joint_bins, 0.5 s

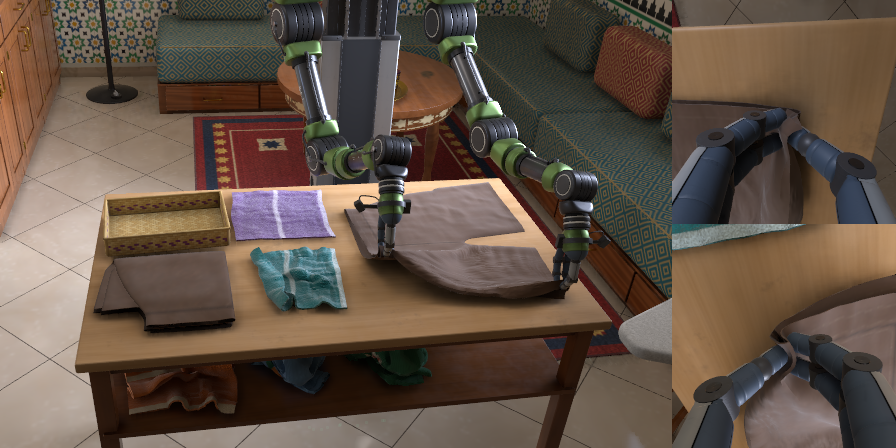R joints -17 29 93 -16 -84 -159, 664 -77 91, 3 0 -100, -99 14 -3, 0, tips 0 -5 146, 12 11 147, -12 10 147. L joints 11 47 54 13 -65 159, 779 336 44, -2 0 -100, 99 -14 -2, 0, tips 0 7 147, 12 -6 148, -12 -7 147. Torso joints 502. Base. Camera 2058 -516 1036, -83 19 -52, 19 98 5

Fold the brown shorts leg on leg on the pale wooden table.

127 126 137 126 124 127 0 128 124 131 128 132 130 128 132 130 132 128 162 130 100 131 0 128 128 128 128 128 128 128 128 128 128 128 128 128
